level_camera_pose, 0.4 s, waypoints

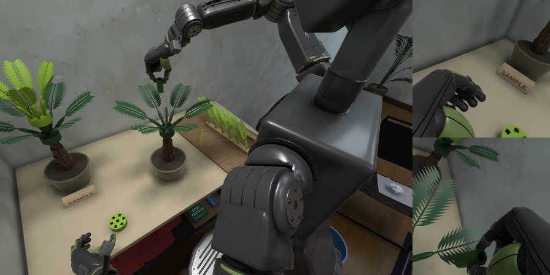R -136 323 660, 3 99 17, -99 1 11, 7, tips 16 31 124, 15 63 125, 7 44 65, -10 42 57, -22 41 53. L -268 659 252, -4 58 82, 100 0 5, 58, tips 15 -11 124, 21 -83 126, 4 -83 125, -13 -84 122, -28 -85 109. Base. Camera 745, 6 66 75, 100 -9 0
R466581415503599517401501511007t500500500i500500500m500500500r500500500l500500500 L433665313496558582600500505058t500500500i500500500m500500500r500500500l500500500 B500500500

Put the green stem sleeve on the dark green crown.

R466582412503598517401501510000t500506499i500494499
